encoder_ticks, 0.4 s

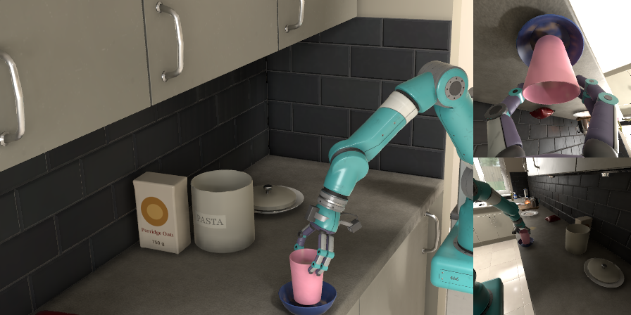R joints 37 24 103 -6 30 -98, 446 -286 110, 36 -26 -90, 60 80 1, 66, tips 0 -43 122, 10 38 123, -10 37 123. Torso joints 587. Camera 1725 308 846, -81 -48 -33, -49 87 -4
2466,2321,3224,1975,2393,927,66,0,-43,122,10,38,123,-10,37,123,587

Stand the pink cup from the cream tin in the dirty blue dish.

2468,2340,3242,2007,2345,923,51,0,-38,123,10,33,123,-10,33,123,587
